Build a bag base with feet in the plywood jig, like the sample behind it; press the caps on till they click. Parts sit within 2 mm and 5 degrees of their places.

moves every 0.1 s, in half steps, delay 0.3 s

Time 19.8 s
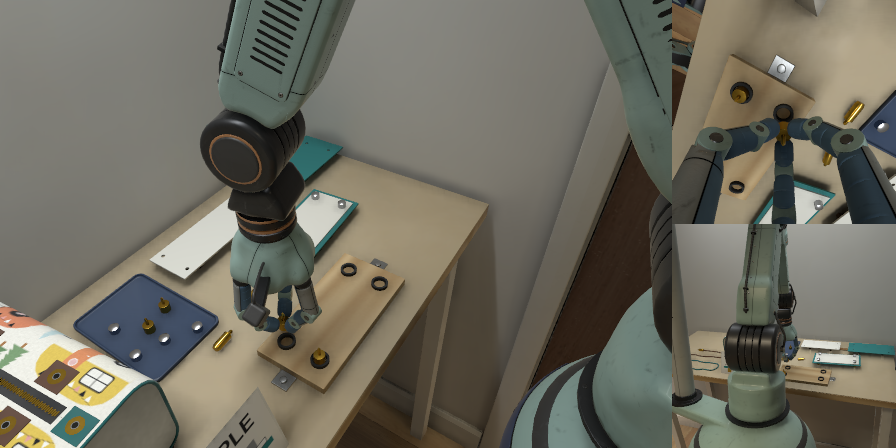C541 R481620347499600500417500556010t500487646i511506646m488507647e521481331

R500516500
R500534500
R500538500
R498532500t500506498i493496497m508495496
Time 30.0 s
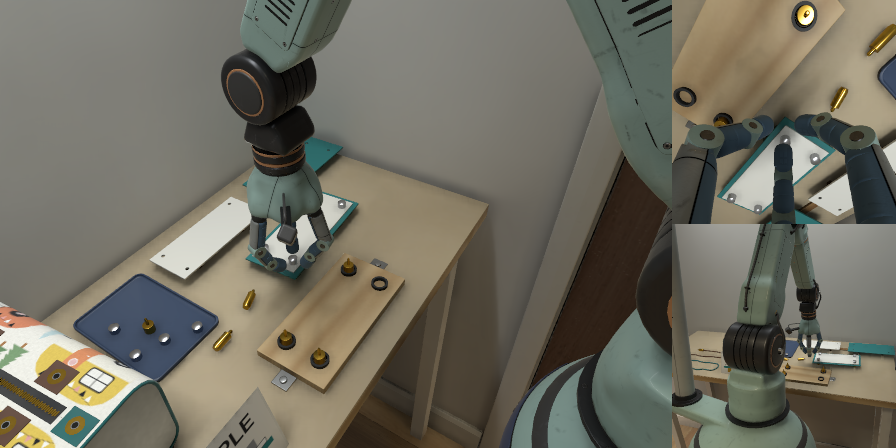C541 R475616369501600500406501533023t500481646i517510647m483509647e521485340

R398500466500474502500
R400502466500474502500
R400504466500474502500
R406508468498474502500
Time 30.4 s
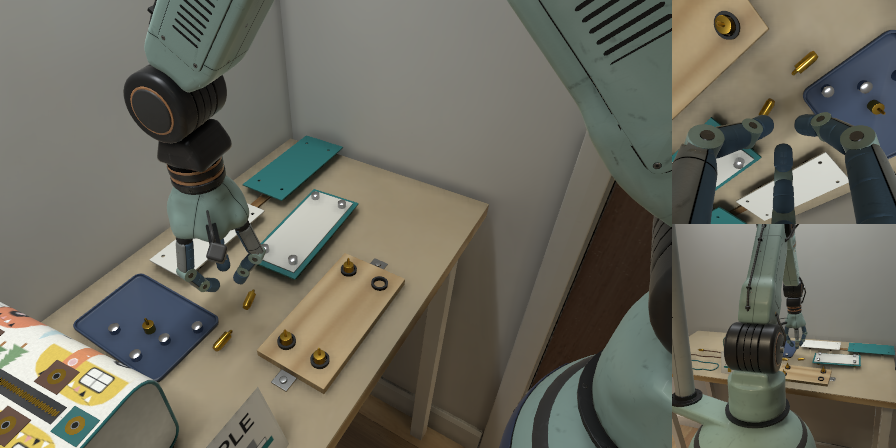C541 R453616362500600500401500514023t500481646i517510647m483509647e510491337

R430518476498474500500
R457524487500474500500
R482516493500484502500
hold
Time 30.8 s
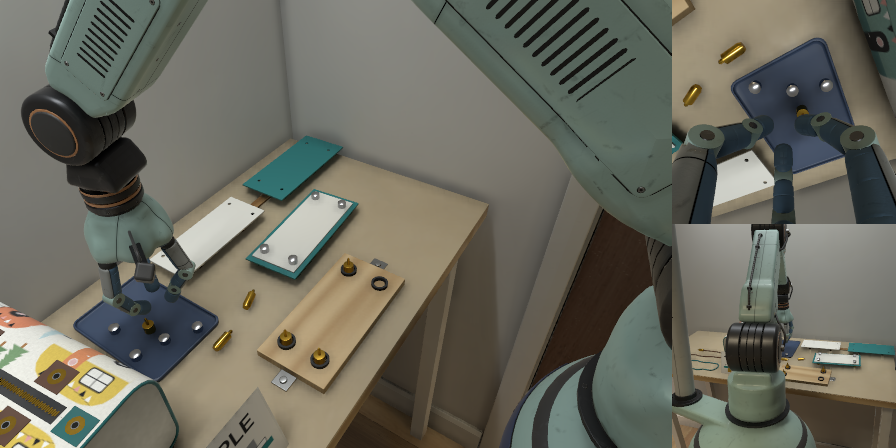C541 R437618356501600500400501497023t500481646i517510647m483509647e500501334

hold
hold
R502518500
R504536500
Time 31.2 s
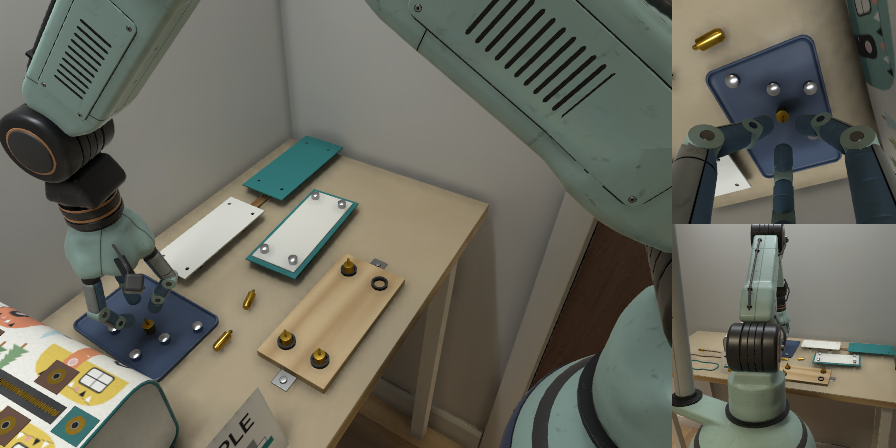C541 R434620355500600500401500490023t500481646i517510647m483509647e498503334

R502540500
R500534500
R500522500
hold
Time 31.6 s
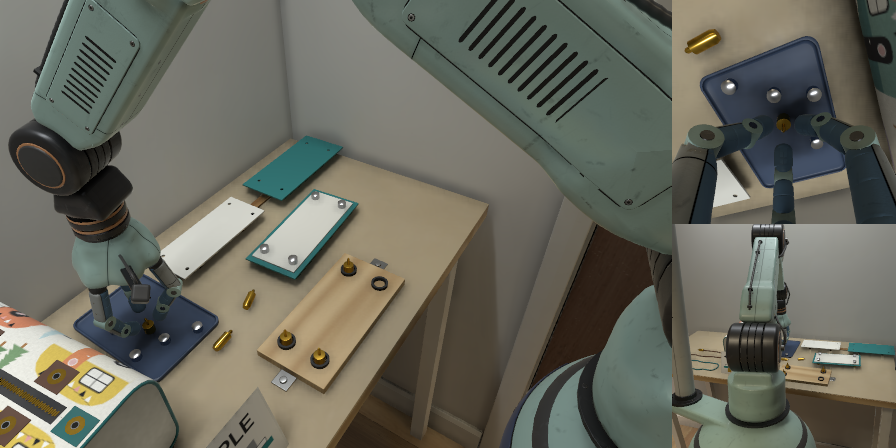C541 R435627355500600500400500490023t500481646i517510647m483509647e496506335

hold
Rt500504500i495497500m505498500
hold
Rt500504500i495497500m505498500
Rt500504501i495497500m505497500
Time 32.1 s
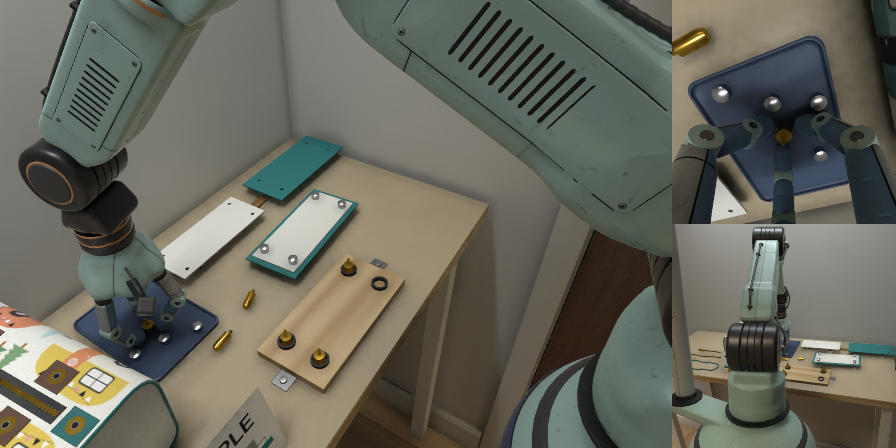C541 R435629355500600500400500490023t500481646i517510647m483509647e495507335

Rt500504501i495497500m505497500
Rt500501500i497499499m502499499
Rt500505496i492496495m507496495
Rt500509494i488493492m512493492
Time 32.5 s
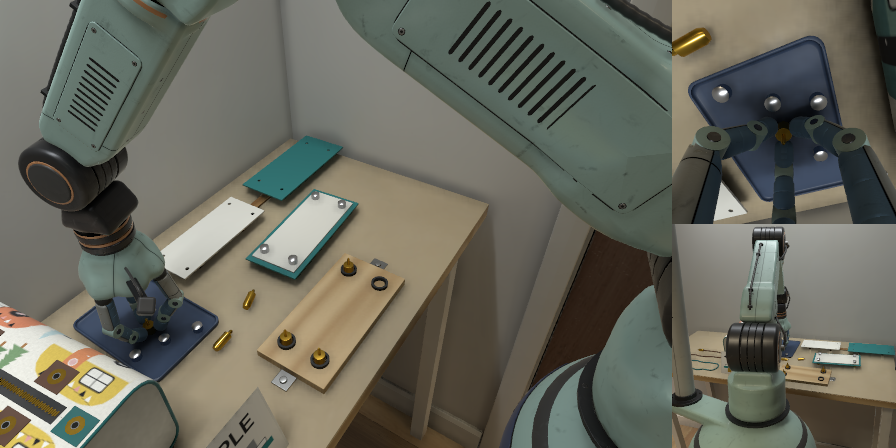C541 R435629355500600500400500490012t500486647i512507648m488507647e495507335

Rt500511494i486492491m515492491
Rt500510495m514492492
hold
hold
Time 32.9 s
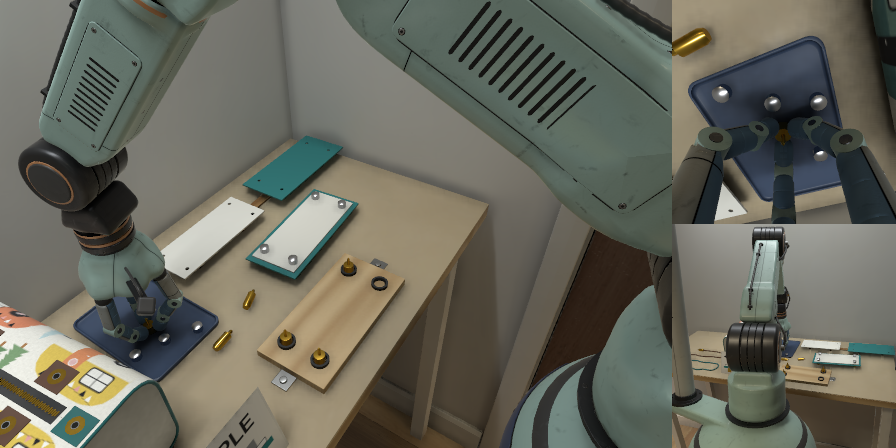C541 R435629355500600500400500490010t500487646i511506647m489506646e495507335

R500474500
R504450502
R530438506500508500500
R559444513500518500500
R583460517500522500500
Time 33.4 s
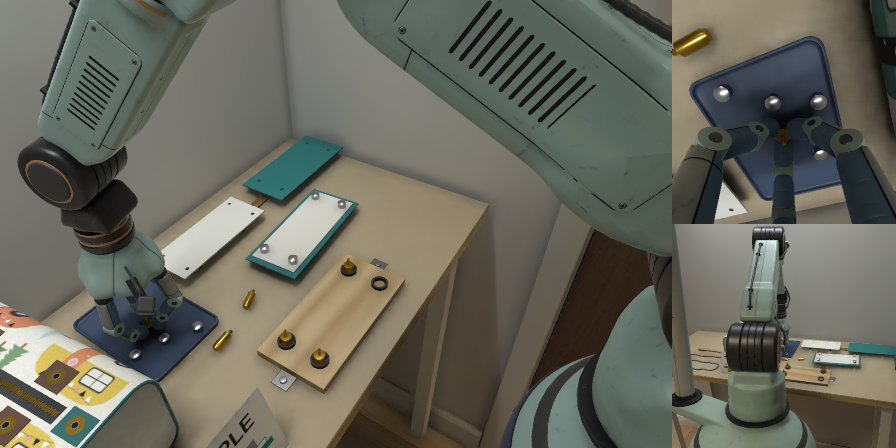C541 R435625355500600500400500490010t500487646i510506647m489506646e497504335

R597480520500524498500
R603494522500524498500
R603498522500524498500
R605500522500524498500
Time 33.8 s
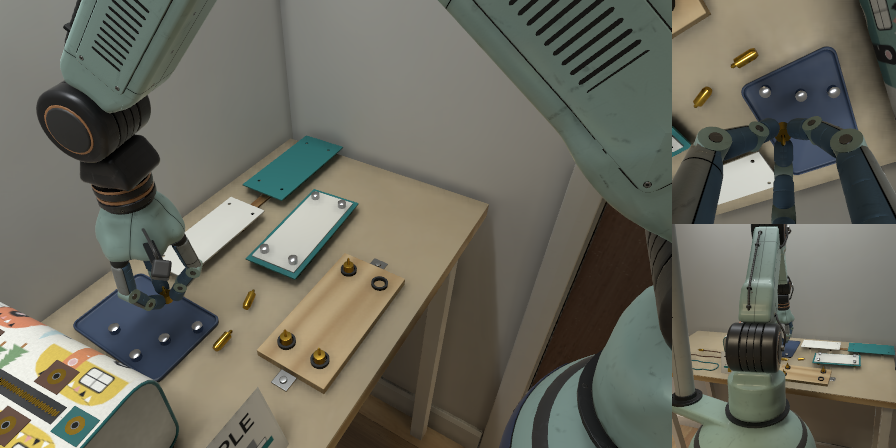C541 R449615358499600500400499503010t500487646i510506647m489506646e509492335

R603500520500522498500
R603500520500522500500
R603500522500524500500
R603500522500524498500
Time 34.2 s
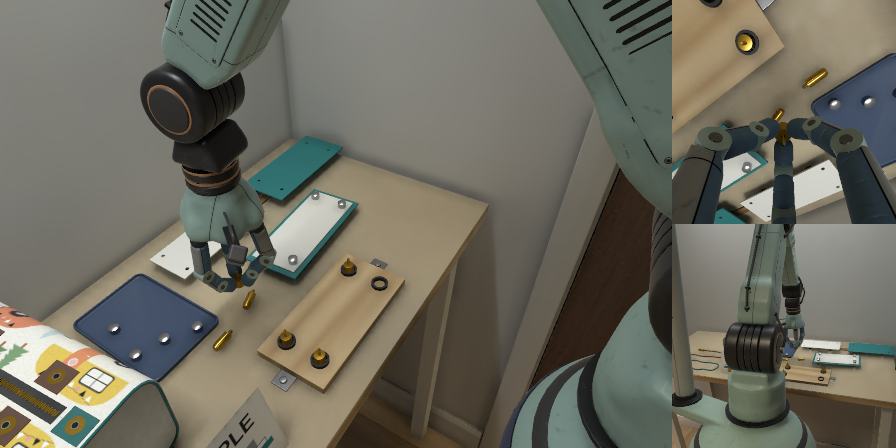C541 R474615363500600500403500523010t500487646i510506647m489506646e521484337

R601500520500522498500
R599504520500522498500
R595508520500524498500
R569518514500522498500
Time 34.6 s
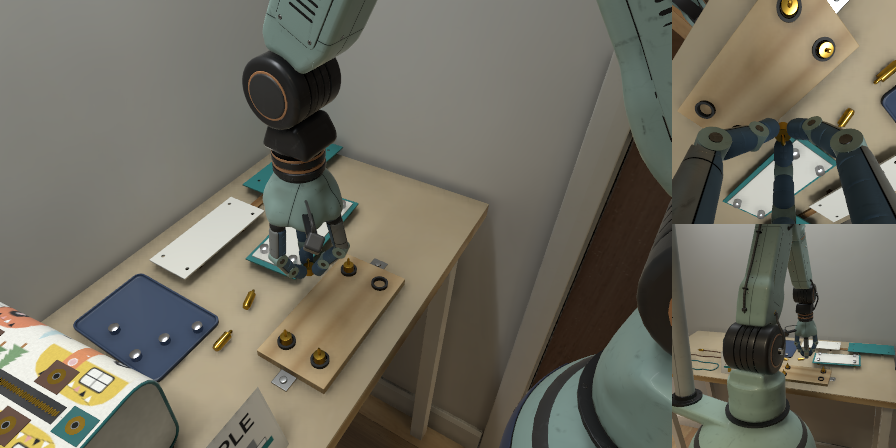C541 R497615368499600500408499539010t500487646i510506647m489506646e531478338

R541526508500522498500
R518520503
R504506502
R500500500502500500500
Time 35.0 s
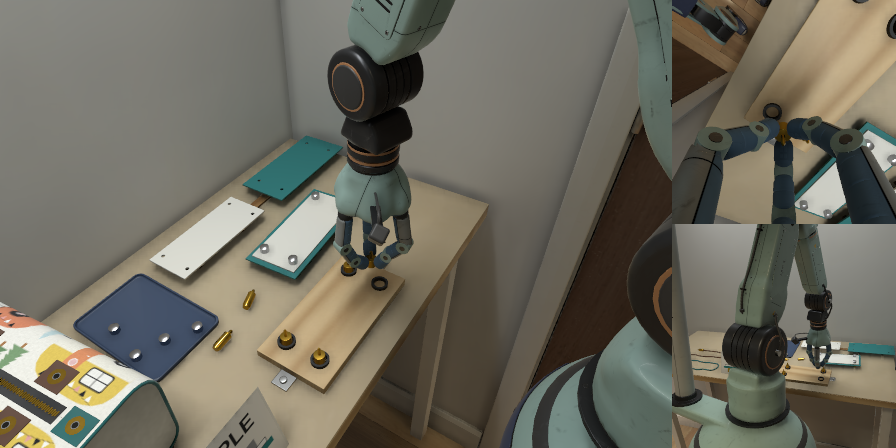C541 R513619371500600500416500555010t500487646i510506647m489506646e536478341

hold
hold
R498516502
R498532502
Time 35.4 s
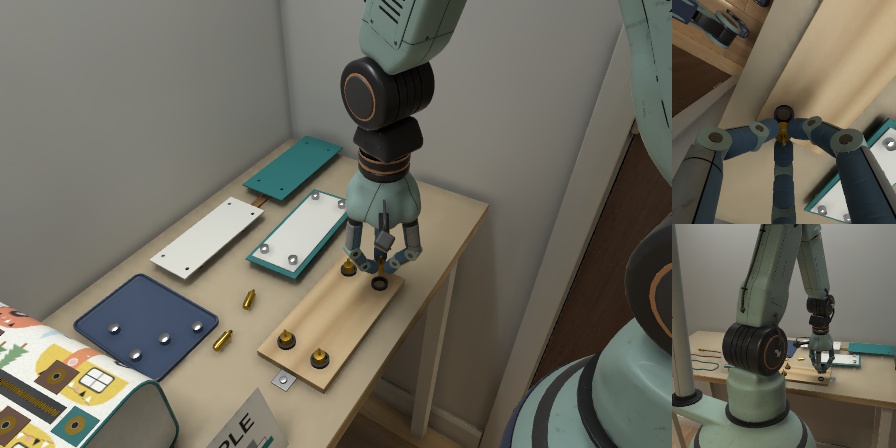C541 R513620371500600500417500556010t500487646i510506647m489506646e536478342

R498538500
R500534500t500508496i490494494m510495494
R500520500t500503499i497498498m504498498
Rt500499500i501501500m499500500
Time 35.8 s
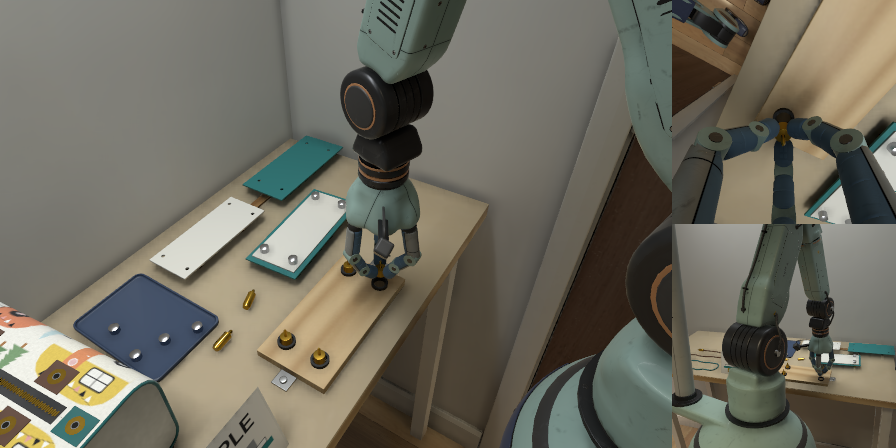C541 R513624371500600500417500556010t500487646i510506647m489506646e532482346

Rt500497500i503502501m497502501
Rt500495499i504503500m495503500
Rm495503501
Rt500499500
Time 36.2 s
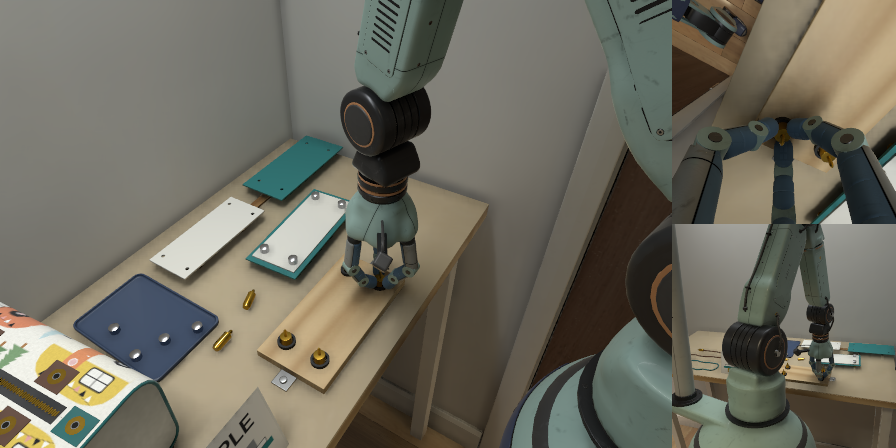C541 R513627371500600501417499556012t500485647i512506647m488506646e531483347

Rm495503502
Rm494503502
Rm494504503
Ri501501500m496502502
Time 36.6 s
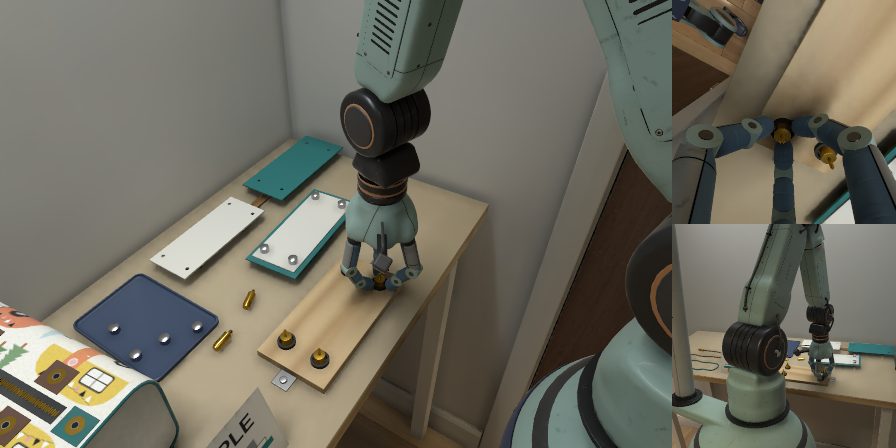C541 R513628371500600501417500556018t500481646i515509647m487507645e531483347

Rt500499500m500501500
Rm501500499
R500494500
R500472500
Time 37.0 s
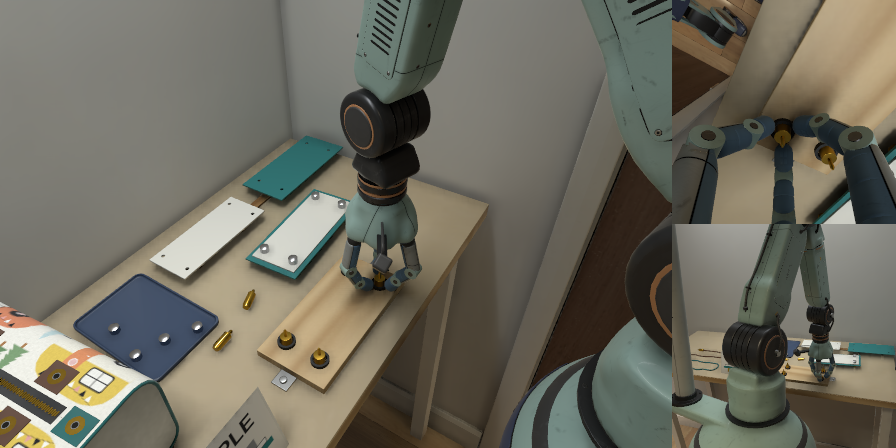C541 R513628371500600500417500556023t500482646i516509647m482510647e531483348

R496452506t500493500i506503500m495503500
R482450539t500481500i516509500m484509500
R466460574t500471500i526515500m475514500
R455478593t500465500i531518500m469518500
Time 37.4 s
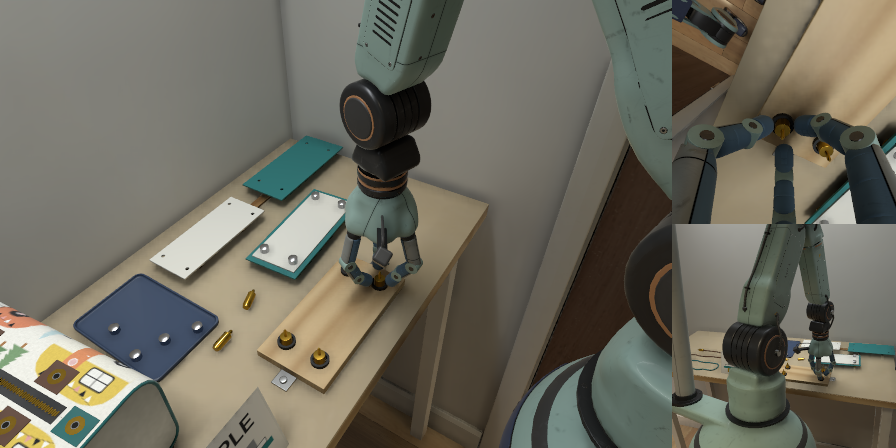C541 R512621373500600501417499556029t500477646i519511647m481511646e534480344

R454494597t500464500i534519500m467519500
R452500601t500474500i527516499m473516499
R454500599500500500500t500483500
R454500597i507504499m493504499
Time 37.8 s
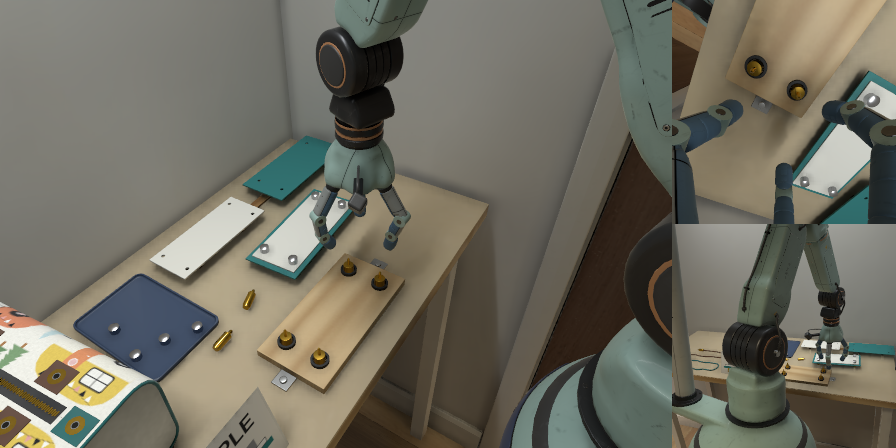C541 R503617393500600500417500556114t500434647i556532648m445532648e533483349

R452500601t500497500
R452502601
R452502601
R454500599
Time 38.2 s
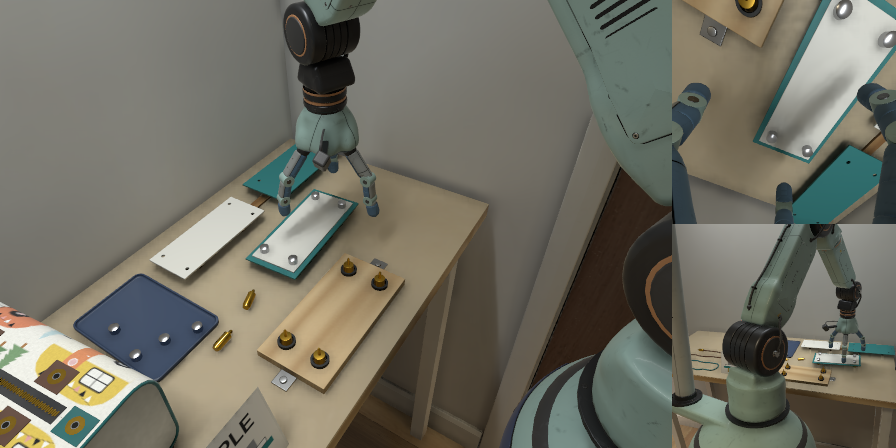C541 R492616415500600499417501556138t500423647i567539647m434538646e527493360

R454500599
R452502601
R453506593
R464516570
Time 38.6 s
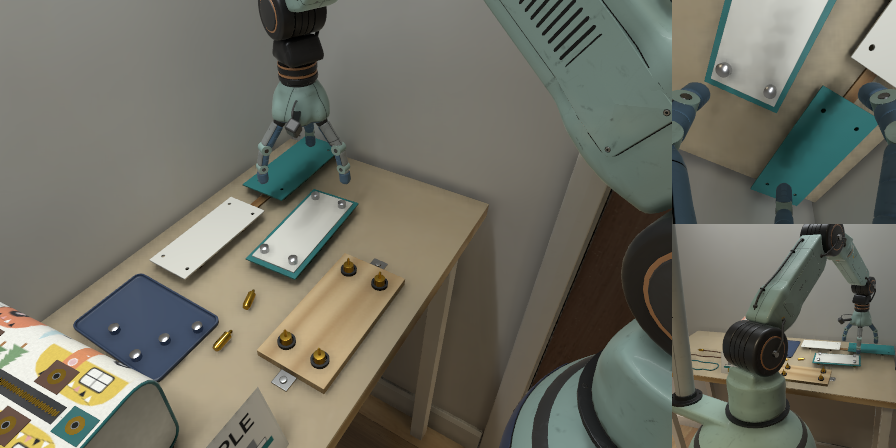C541 R482616436501600499417501556138t500423647i567539647m433538646e522509371

R479522543
R491512521
R496504506
hold
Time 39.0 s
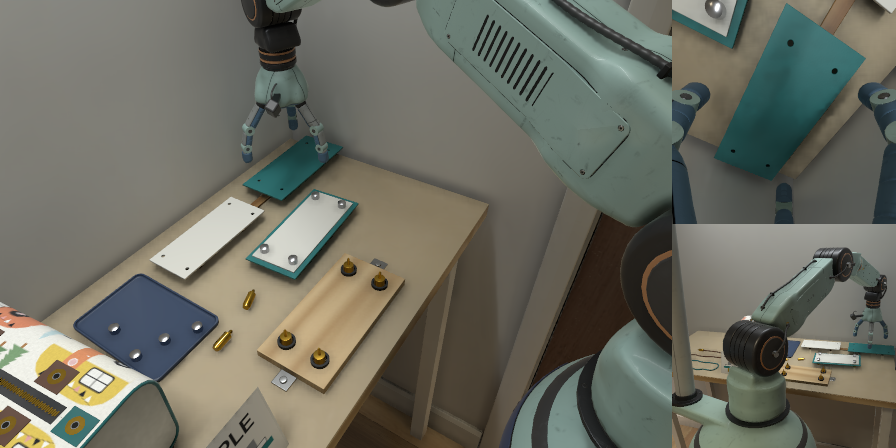C541 R476619449501600499417501556138t500423647i567539647m433538646e519528380

hold
R498518502
R496536502
R498544502
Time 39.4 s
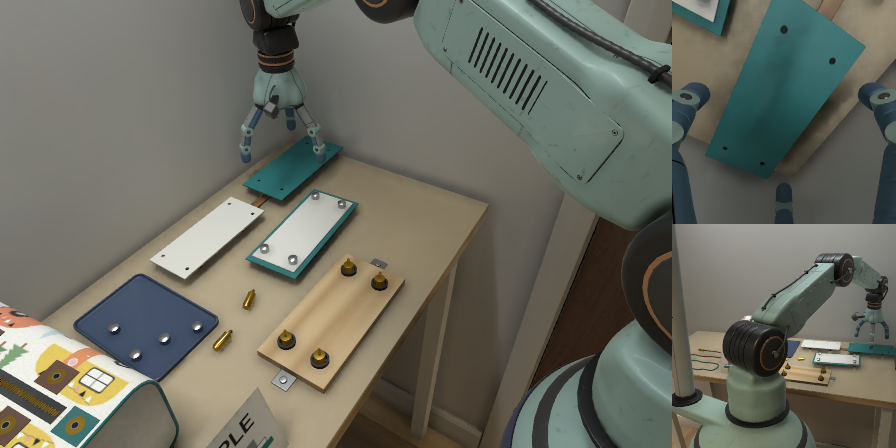C541 R476620450500600500417500556138t500423647i567539647m433538646e518529380

R498538502
R500524500
hold
hold
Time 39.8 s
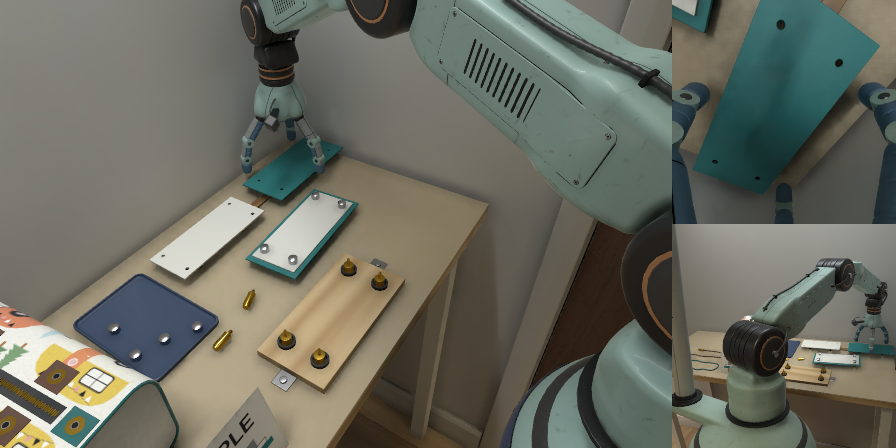C541 R475628450500600500417500556138t500423647i567539647m433538646e518534381

Rt500505500i496498500m505497500
hold
Ri496498500m505497500
Rt500502500i496498500m505497500
Rt500502500i496498500m505497500
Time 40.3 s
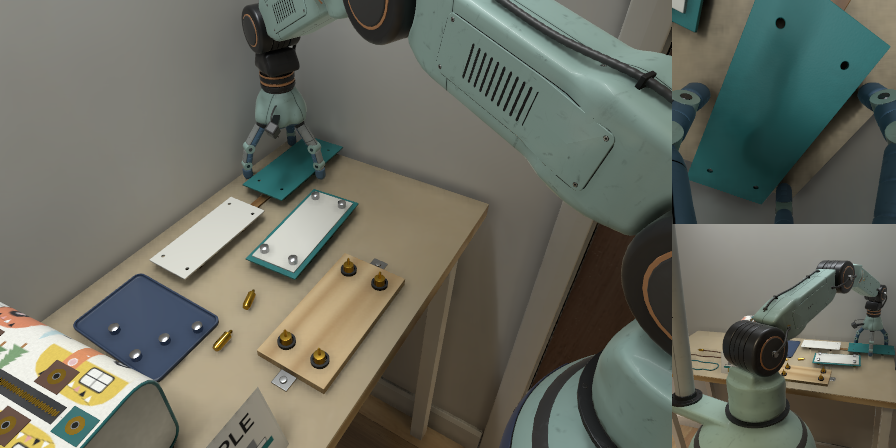C541 R475629450500600500417500556133t500426647i565537647m436537647e517534381

Rt500502500i496498500m505497500
Rt500503500i496498500m505497500
Rt500498500i496497500m500500501
Ri496497500
Ri496497500m499500500
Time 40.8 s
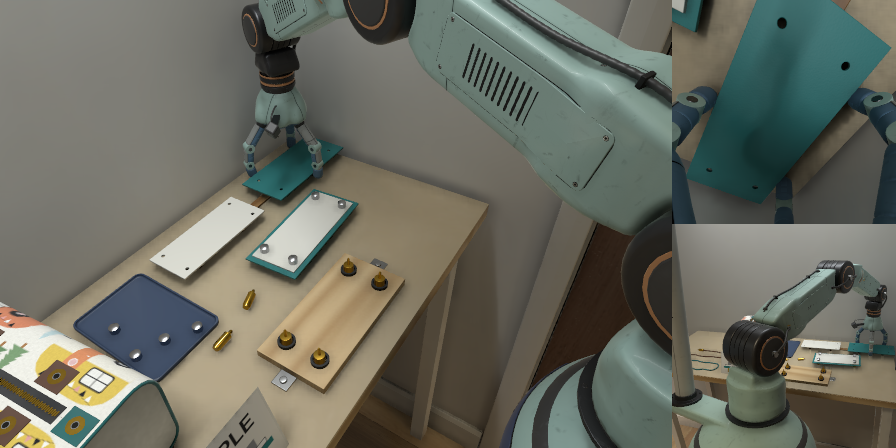C541 R475629450500600500417500556119t500429647i557534647m444533646e517534381

Ri496497500m499500500
Ri496497500
Ri496497500
Rt500503500i499499500
Rt500508501i496497501m505497501
Rt500512501i491495501m510494501
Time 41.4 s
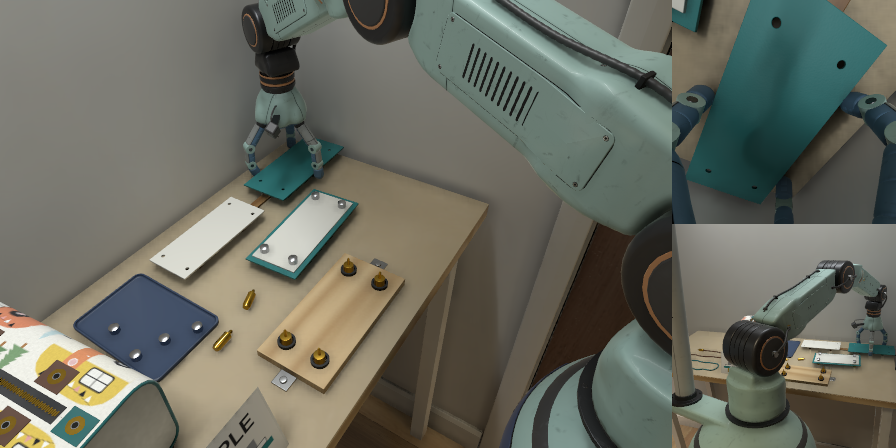C541 R475629450500600500417500556118t500427647i552530646m442533647e517534381

Rt500510501
Rt500510501i492493500
Rt500510501i494492500
Rm504494500
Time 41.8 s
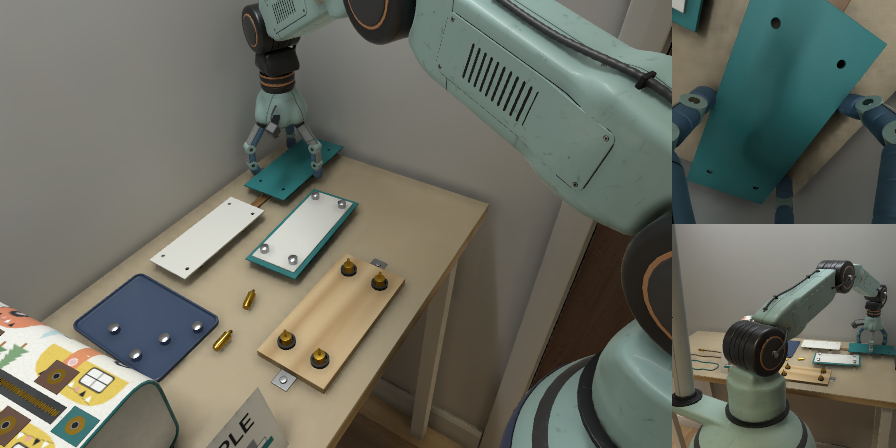C541 R475629450500600500417500556111t500430647i549531647m447533647e518534381

hold
R500496500i496491500m503494500
R500476500
R502454494
R508446465m502494500
R514452433
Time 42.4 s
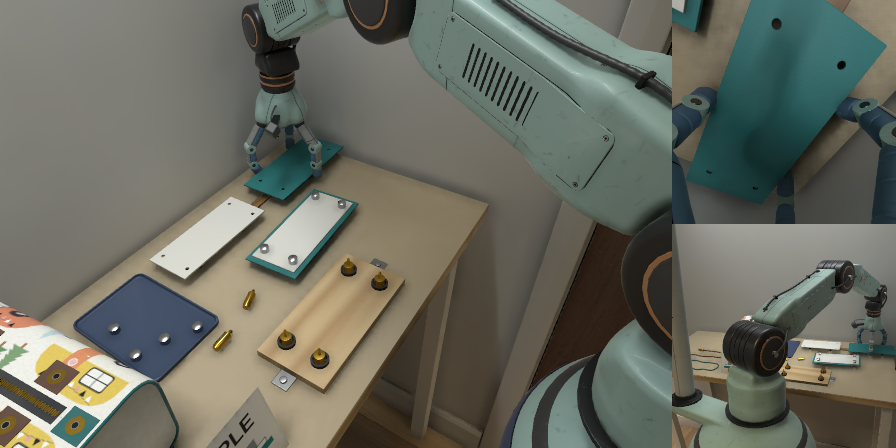C541 R475627450500600500417500556110t500429646i548530647m448532647e518533381

R517468411
R520484401i497492500m501494501
R520496401
R520498401
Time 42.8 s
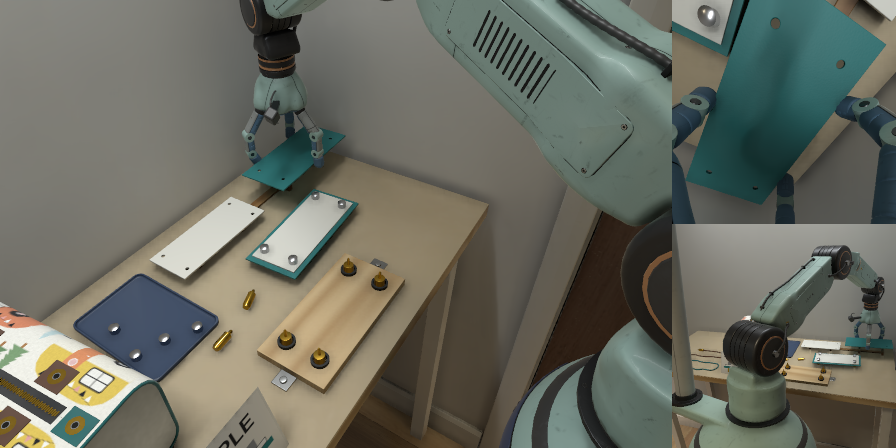C541 R478618438500600501417499556110t500429646i548529647m448532647e520514373

R522500399
R522500399
R522500401
R520498401
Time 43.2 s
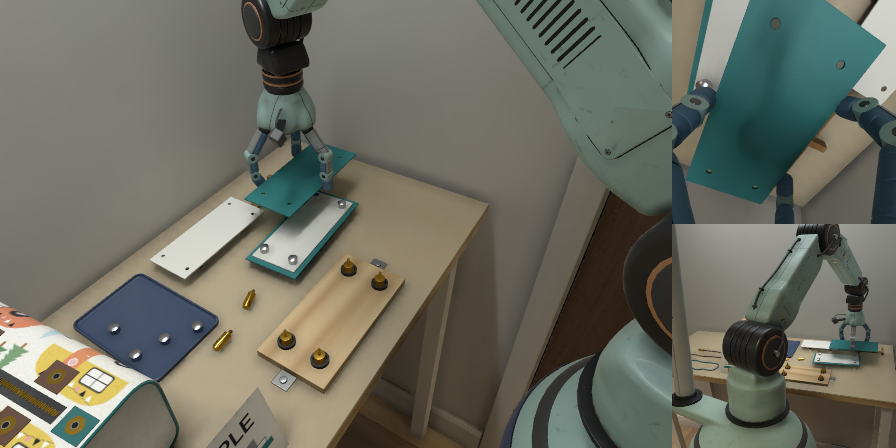C541 R482617416500600501417499556110t500429646i548529647m447532647e522499362

R520498401m501494500
R522500399
R522500399
R520500401
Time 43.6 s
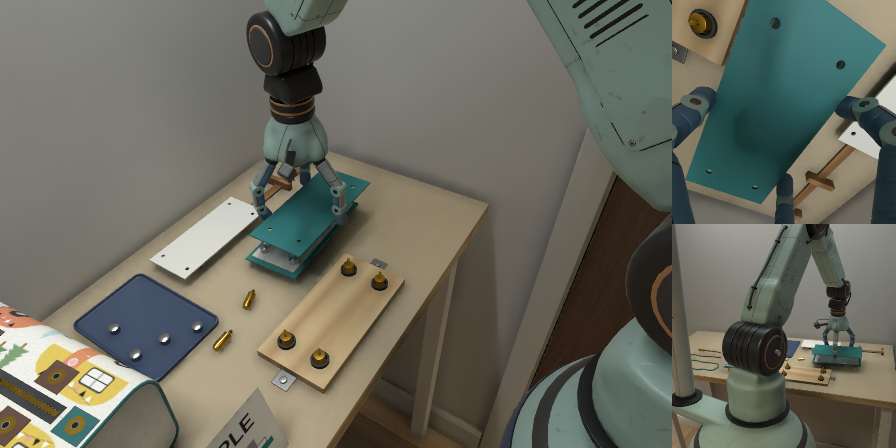C541 R487617394500600501417499556110t500429646i548529647m447532647e525489351

R518504403
R519508409
R514516433
R510522459
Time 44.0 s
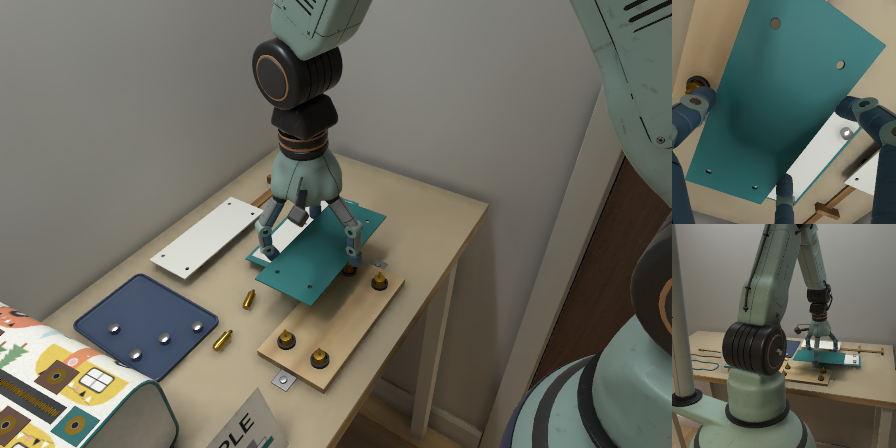C541 R491617375500600501417499556110t500429646i548529647m447531647e527482341

R503516482
hold
hold
hold
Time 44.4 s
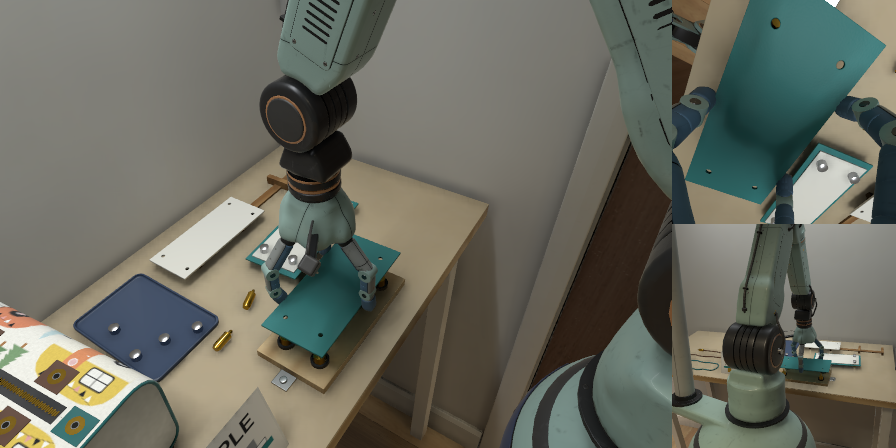C541 R493621362500600500417500556110t500429646i548529647m447531647e526481338

R498512502500502500500
R496522502500504500500
R498526502
R500524500
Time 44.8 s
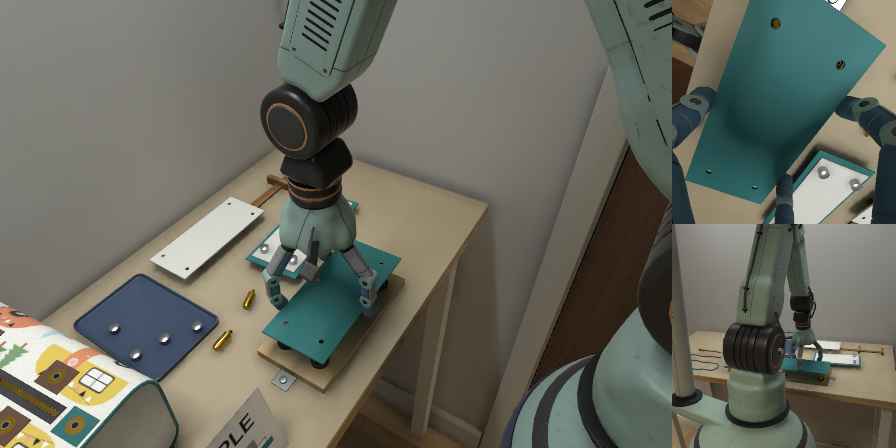C541 R493622362500600500417500556110t500429646i548529647m447531647e525482339

R500514500
hold
R500500500
hold
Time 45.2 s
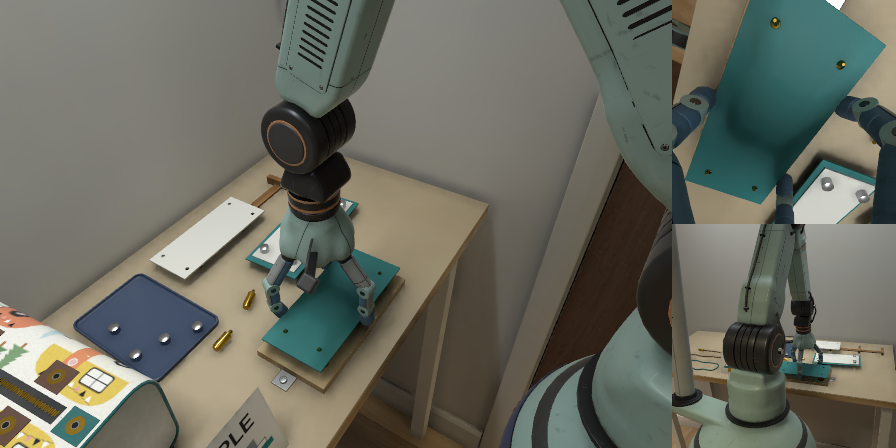C541 R493627362500600500418500558110t500429646i548529647m447531647e522485341

Rt500509501i497495500m501496500
Rt500503501i499498500m500498500
Rt500499500i501500500m499501500
Rt500497500i503501500m497502500
Rt500496499i505502500m495503500
Rt500493500i517508500m489505500
Rt500497500i514507499m492503499
Rt500502501i509504499m495502499
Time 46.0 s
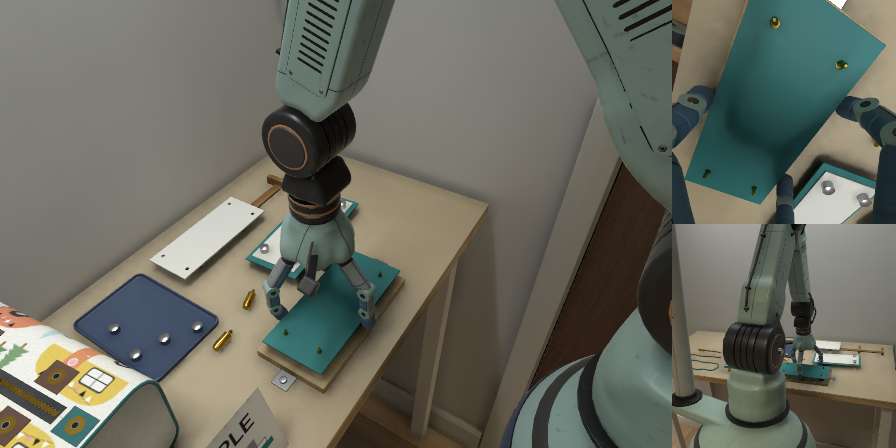C541 R493627362500600500418500557117t500425646i550531647m444533647e522485341

hold
hold
Rt500502500
Rt500501500
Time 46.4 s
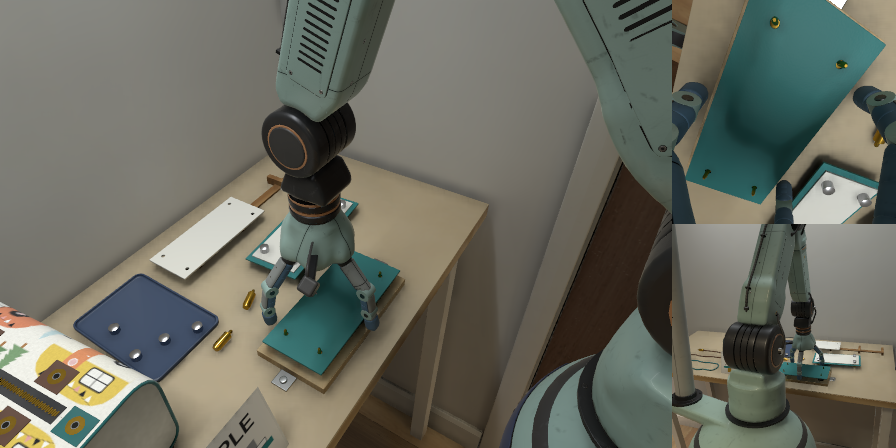C541 R493627362500600500418500557133t500425647i564537647m436537647e522485341

R500496500t500505500i496497500m504497500
R498474500t500505500
R492454506m504498500
R466452528t500501501i498499501m503499501
R435466552t500505501i491495501m509495501
R418482565t500501500i499500500m500500499
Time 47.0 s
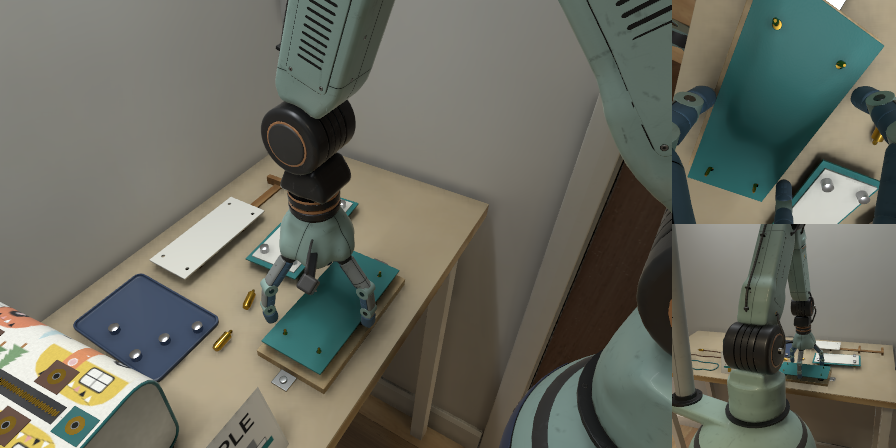C541 R492622363500600500418500557123t500431647i560534647m440534647e525482339

R414492569500498500500t500503500i494497500m505497500
R416498569t500498499i504502499m496503499
R416500569i504502499
R416502569
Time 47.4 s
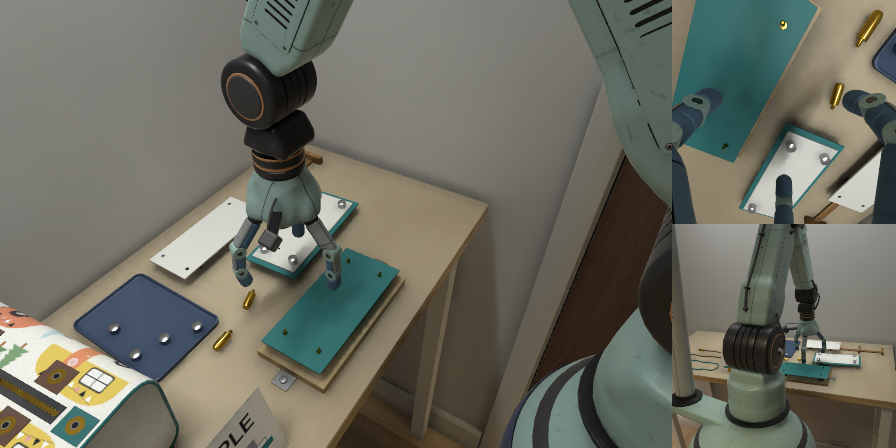C541 R478617374500600500418500557115t500433647i556532647m444532647e520487343

R414502569m498501500
R416504569502498500500
R422506565
R439514548
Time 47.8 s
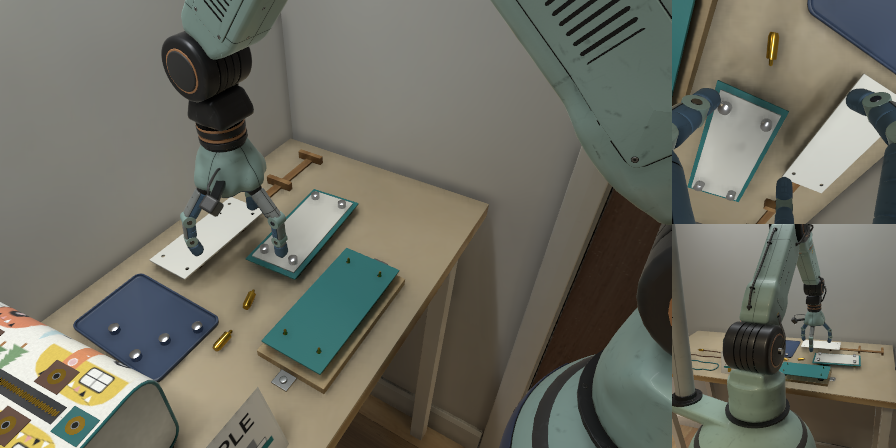C541 R458617391500600499418501557121t500432647i559534646m441534646e511499350

R462520530
R483514513
hold
R500500500500498502500
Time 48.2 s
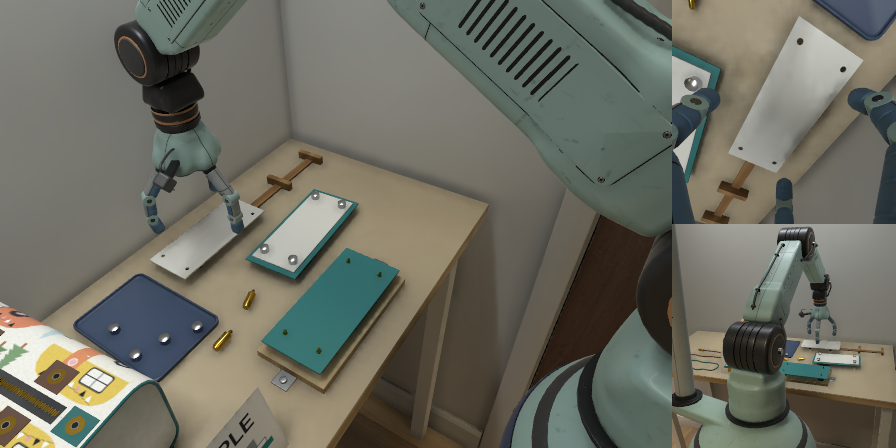C541 R445619401501600500417501556121t500432647i559534646m441535646e503512356

hold
hold
R498518500
R498538500
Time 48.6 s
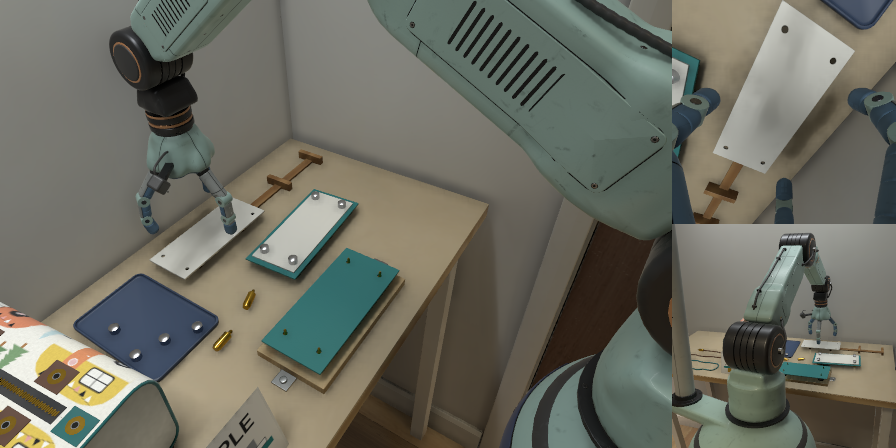C541 R444620402500600500417500555121t500431647i559534646m441535647e503513356

R498544500
R500536502
R502522500
R500506500
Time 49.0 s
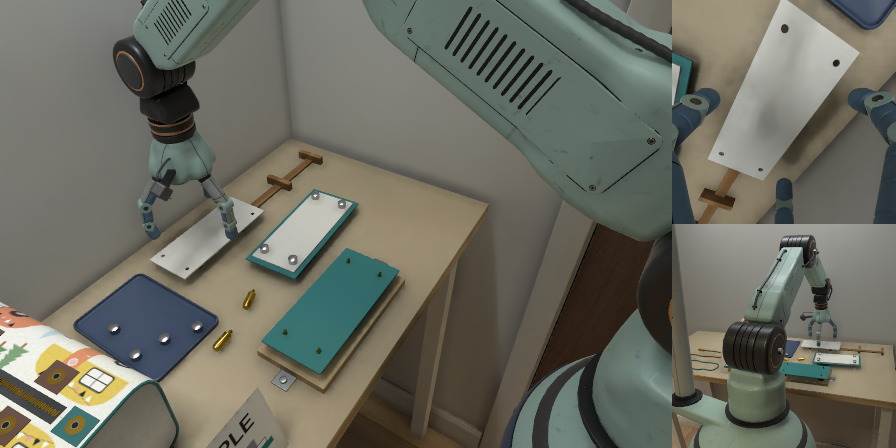C541 R444626402500600500417500555121t500431647i559534646m441535647e501517357

hold
R500500500t500506500i495497500m504497500
hold
Rt500505500i495497500m504497500
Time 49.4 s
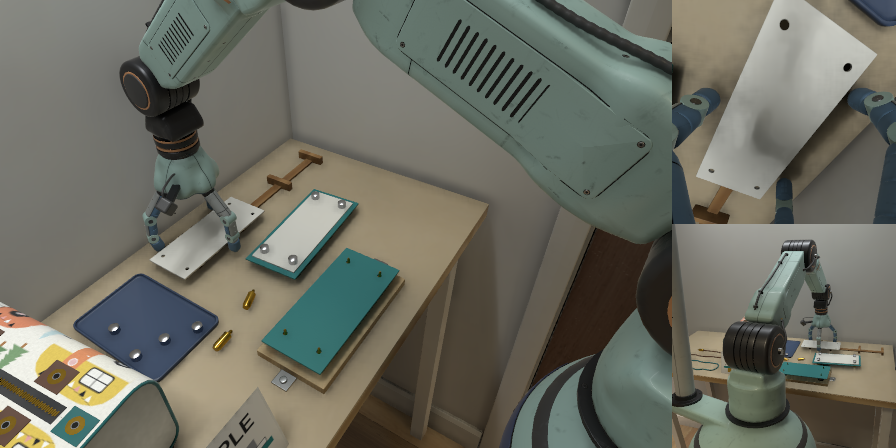C541 R444629402500600500417500555121t500431647i559534646m441535647e501518358

Ri495497500m505497500
Ri495497500m505497500
Rt500502500i495497500m505497500
Rt500503500i495497500m505497500
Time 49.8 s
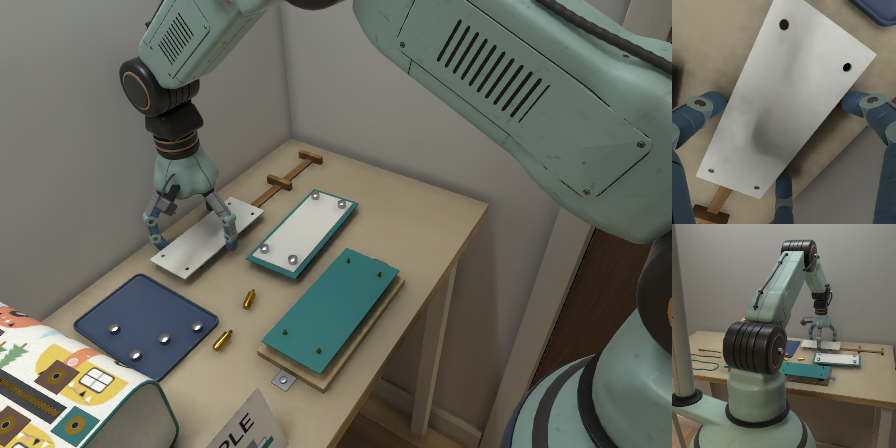C541 R444629402500600500417500555107t500437647i553530646m447531646e501518358

Rt500504500i495497500m505497500
Rt500499500i499500500m505497500
Rm505497500
Rt500502500i499499500m501499500
Rt500508500i494496500m503498500
Rt500512500i489493500m507495500
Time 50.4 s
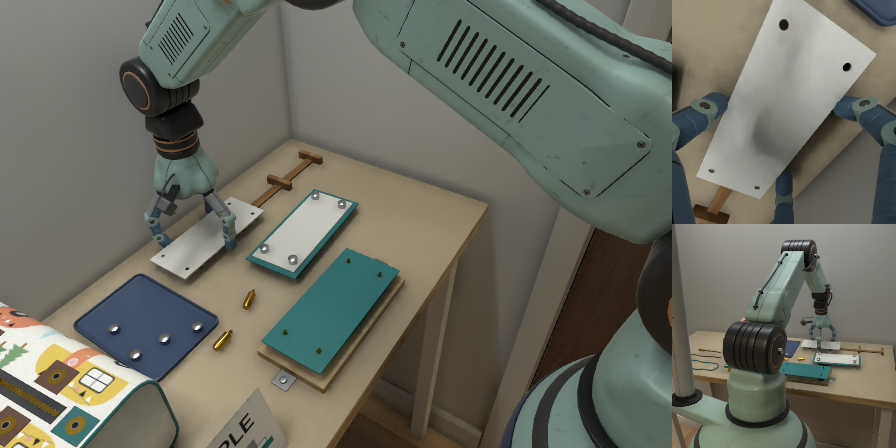C541 R444629402500600500417500555099t500437646i548528646m454527646e501518358

Rt500510501i491494500
Rt500511501i492493500m508493500
Rt500510500i495493499
Ri496493500m506492500
hold
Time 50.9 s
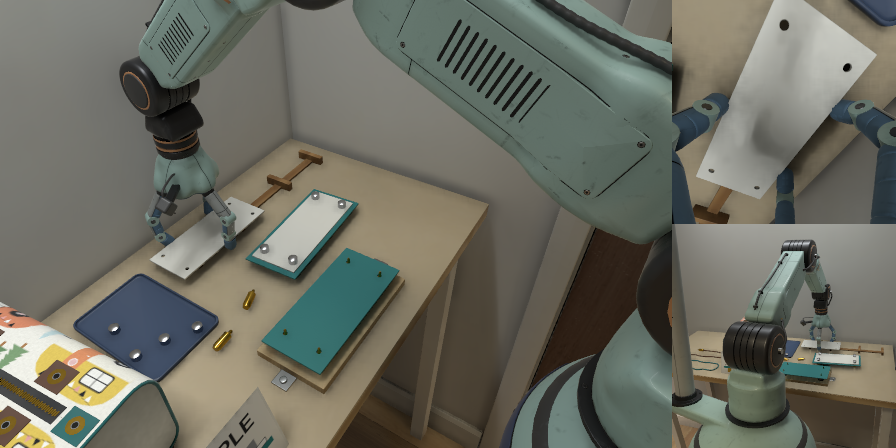C541 R444629402500600500417500555091t500440646i542527646m457527647e501518358

Ri497492499m504492499
R500496500
R500478500
R504458496i493495499m506495499
R525448478
R550452461500502500500
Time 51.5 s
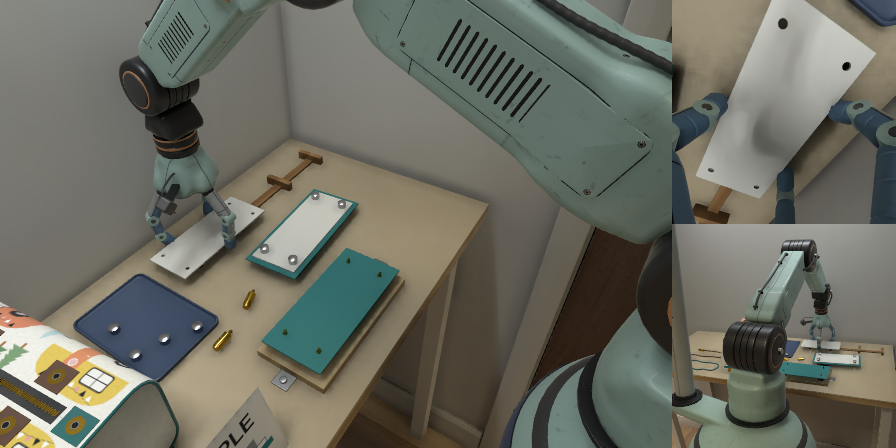C541 R444627402500600500417500555091t500439646i543526646m458526647e501517357

R565466448i496493500m504494500
R573484442
R577494439
R578498437
